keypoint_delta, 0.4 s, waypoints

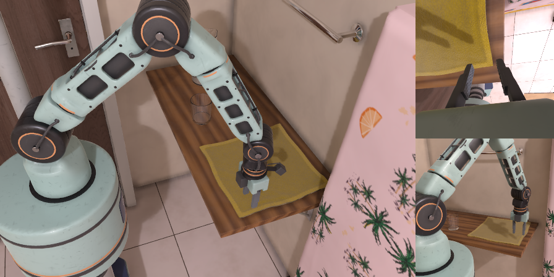R 121 884 714, -1 100 3, 39 3 -92, 41. Camera 939, 0 67 74, 100 0 0

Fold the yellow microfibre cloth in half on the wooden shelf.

R501556499501501500501501500
